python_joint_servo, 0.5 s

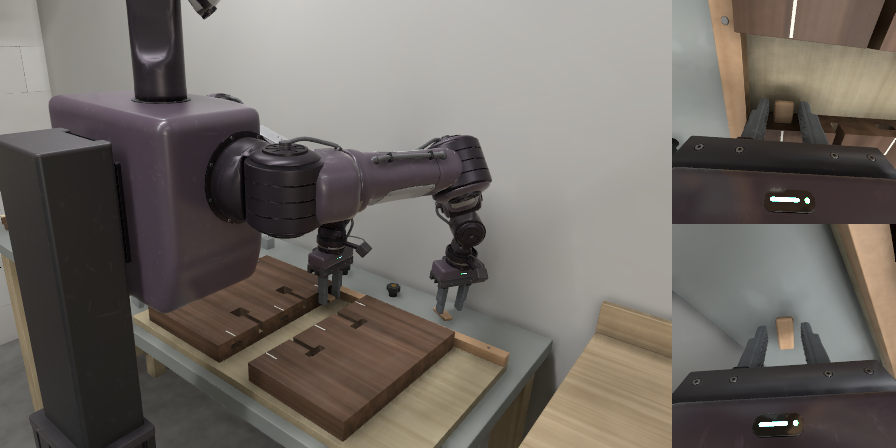R joints 91 21 -126 53 -53 24 -109, 638 -209 20, 7 12 -99, -86 51 0, 40. L joints 91 10 -114 83 -67 3 73, 477 21 28, -1 1 -100, -100 1 1, 36. Torso joints 789. Base. Camera -385 -675 630, 73 58 -35, 63 -78 3
right.servo_j([1.582, 0.364, -2.193, 0.929, -0.917, 0.412, -1.900])
right.gripper.move(0.040)
left.servo_j([1.583, 0.180, -1.990, 1.451, -1.166, 0.061, 1.275])
left.gripper.move(0.036)
torso.move(0.789)
base.move(0.000, 0.000, 0.000)

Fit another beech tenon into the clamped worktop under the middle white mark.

right.servo_j([1.528, 0.334, -2.202, 0.872, -0.882, 0.415, -1.906])
